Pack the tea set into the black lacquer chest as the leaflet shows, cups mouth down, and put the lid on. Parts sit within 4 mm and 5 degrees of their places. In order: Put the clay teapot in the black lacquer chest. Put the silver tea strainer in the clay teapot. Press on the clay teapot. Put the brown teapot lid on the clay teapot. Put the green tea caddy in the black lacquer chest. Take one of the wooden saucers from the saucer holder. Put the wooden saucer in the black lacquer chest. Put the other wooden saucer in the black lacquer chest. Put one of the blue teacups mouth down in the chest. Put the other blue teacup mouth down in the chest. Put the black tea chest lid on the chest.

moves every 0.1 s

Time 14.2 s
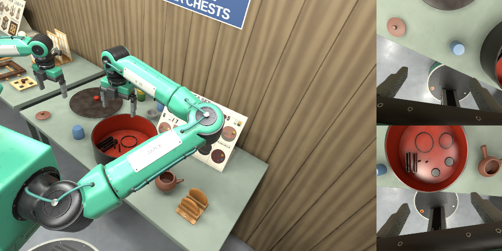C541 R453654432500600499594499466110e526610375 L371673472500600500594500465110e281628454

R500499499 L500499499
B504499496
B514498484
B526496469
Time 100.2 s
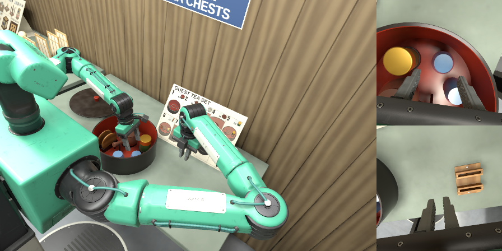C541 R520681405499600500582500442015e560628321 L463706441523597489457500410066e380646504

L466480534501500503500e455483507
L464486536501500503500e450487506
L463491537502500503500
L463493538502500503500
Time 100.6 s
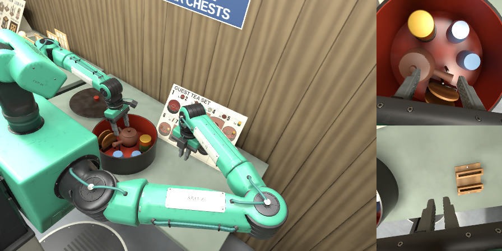C541 R520681406499600500582500442015e560627321 L447701456519598491457500410066e359640506

L463495538501500503500
L464497539501500503500
L466498539502500503500
L467499540502500503489e460499491
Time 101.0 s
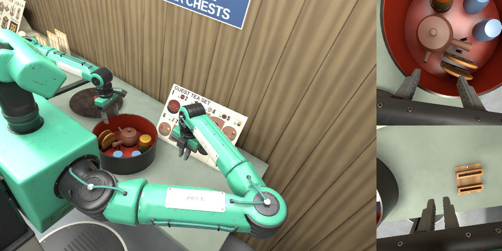C541 R520681406500600500582500442015e560627321 L431700473515599493456500410064e337640503

L468500542502500503500e461499490
L469502543501500503500e467499489
L470504543501500503500
L473504544502500503500
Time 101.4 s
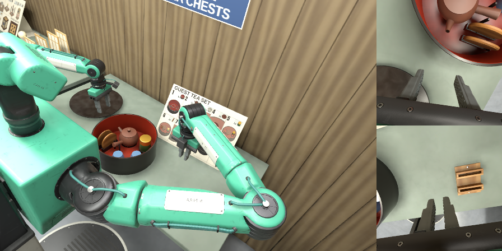C541 R520681406500600500582500442015e560629321 L418701491511599495456500410055e321640498

L474505544502499503500
L475507545502499503500
L477508546502500503500e491501496
L479509546502500503500e493498497
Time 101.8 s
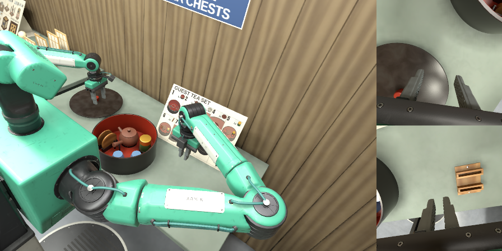C541 R520681406500600500582500442015e560628321 L407705511506600497457500410055e314641494

L480510546502500502500
L480510546502500502500
L480510546502500503500
L481511545502500503500
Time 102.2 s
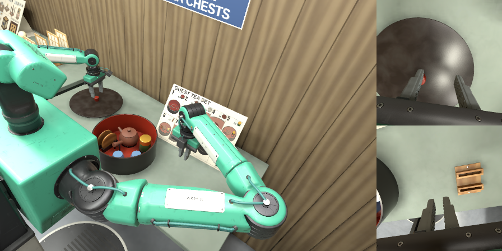C541 R520681406500600500582500442015e560628321 L398710531502600498457499410055e313642494

L483511540502500502500
L486512533502500502500
L491512521
L495510511
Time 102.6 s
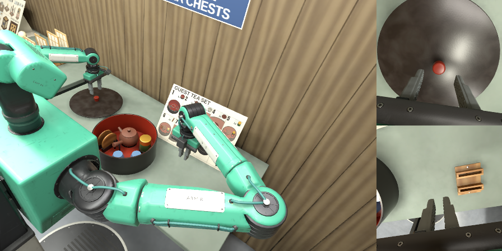C541 R520681406500600500582500442015e560628321 L392715544500600499456499410055e315644495

L498506504
hold
hold
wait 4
L501498498
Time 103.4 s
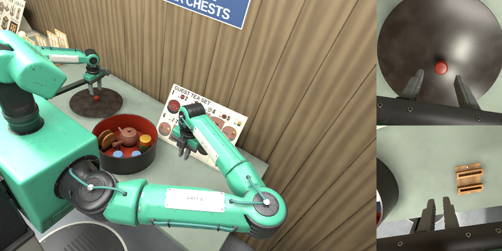C541 R520681406500600500582500442015e560628321 L392717545500600500457500410055e315645495

hold
L500499499
hold
hold
L499509498e502499501
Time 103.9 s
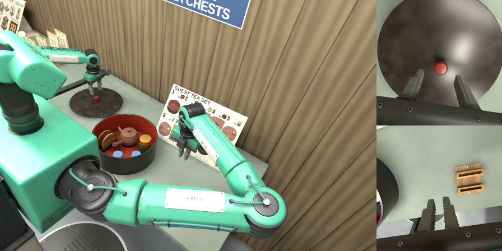C541 R520681406500600500582500442015e560628321 L392717544500600500457500410055e315645495

L498520497
L498525497
L499525498
L499520499501500500500
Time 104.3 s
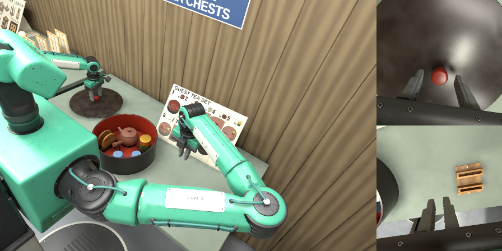C541 R520681406500600500582500442015e560628321 L392727544500600500456500410055e316647496

L500513499
L500506499
hold
hold
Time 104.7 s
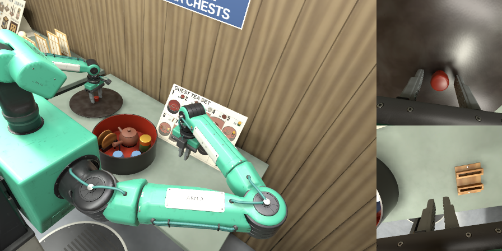C541 R520681406500600500582500442015e560628321 L392731544500600500456500410055e317649496

L499499499500500500460
hold
hold
hold
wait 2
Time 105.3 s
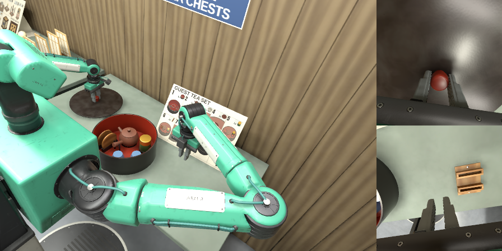C541 R520681406500600500582500442015e560628321 L392731544500600500456500410029e317649496

L500485499
L501470498
L502456495
Re500500502 L504448491e497483499
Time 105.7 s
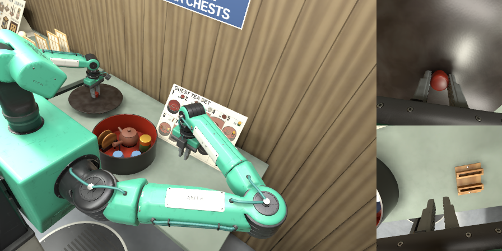C541 R520681406500600500582500442015e560628321 L392720543500600500457500410029e315646495

L509446485e500482500
L513449479e503484501
L518458470
L523467463
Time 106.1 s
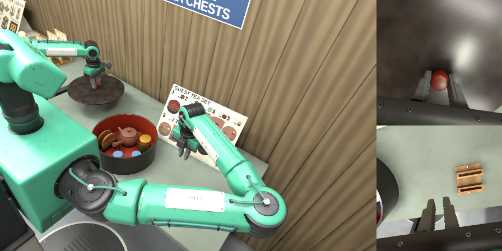C541 R520681406500600500582500442015e560628321 L398700535500600501457501410029e314639494

L526478458
L529487454
L530494453
L529496453e524495509
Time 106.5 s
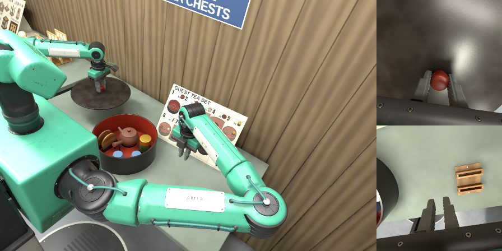C541 R520681406500600500582500442015e560628321 L410694517500600501457501410029e320637497

L529497452e526493509
L529498452e530493509
L529498453
L530497453
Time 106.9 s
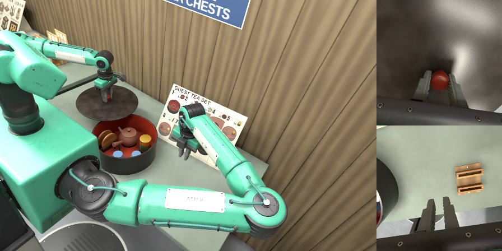C541 R520681406500600500582500442015e560628321 L424693497500600501457501410029e331635501

L529497453
L529498452
L529498452500500500500e548494505
L529498453e549493503
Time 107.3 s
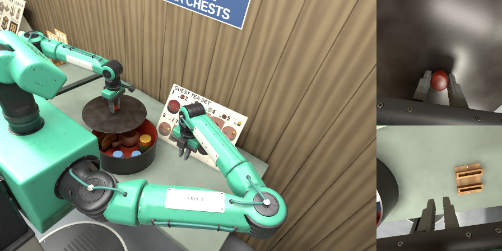C541 R520681406500600500582500442015e560628321 L437693477500600501457501410029e349633505

L529498454e551495500
L527499455e549497498
L524503460e546501496
L519507467e538502495
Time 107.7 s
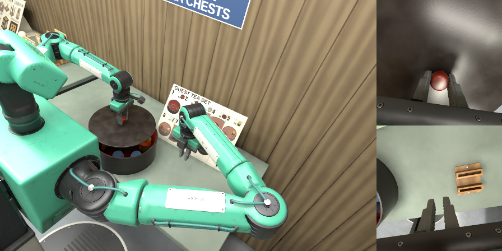C541 R520681406500600500582500442015e560627321 L450693459500600501457501410029e370631505

L510511481
L502512494
L499508500
L498502500
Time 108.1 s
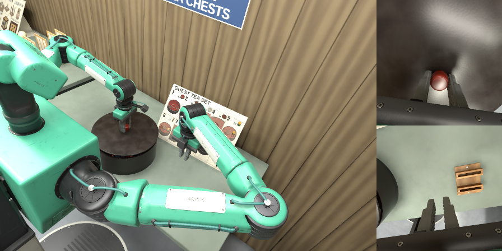C541 R520681406500600500582500442015e560628321 L453698454500600500457500410029e376634504

hold
hold
hold
hold
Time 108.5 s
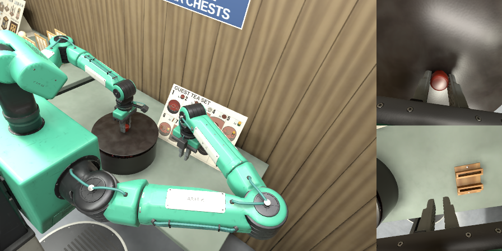C541 R520681406500600500582500442015e560628321 L453698454500600500457500410029e376634504

L498498501
hold
L498499500
hold
hold
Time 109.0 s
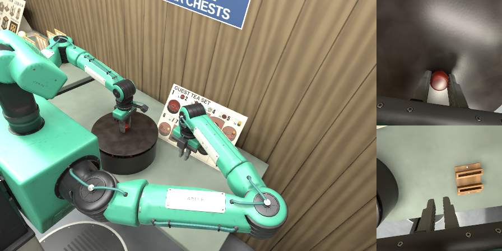C541 R520681406500600500582500442015e560628321 L453699454500600500457500410029e376634504

hold
L498499500
L498501499
L498503499
L498504499
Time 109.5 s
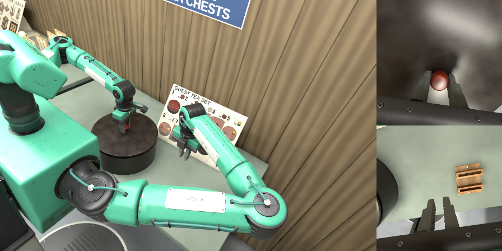C541 R520681406500600500582500442015e560628321 L452700454500600500457500410029e376634504

L498504500
L498504500
L499504499
L499504499
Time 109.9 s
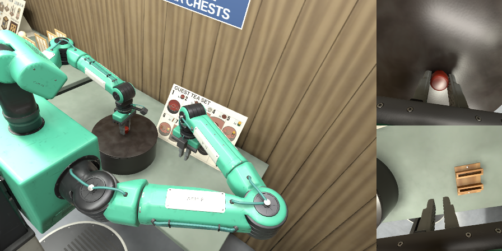C541 R520681406500600500582500442015e560628321 L452702454500600500457500410029e376636504

L499503500
hold
L498500500
hold
hold
L499499500
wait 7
L499499500500500500520
